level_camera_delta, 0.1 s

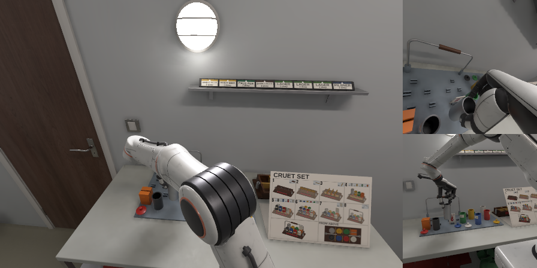R -139 602 606, 1 100 -1, 73 0 69, 27, tips 21 33 176, 21 100 178, 9 64 89, -15 61 80, -31 60 72. Base. Camera 784, 0 49 87, 100 0 0

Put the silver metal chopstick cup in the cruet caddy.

R527475508500500500485t501518497i502482496m500500500r500500500l501500500 B500500500
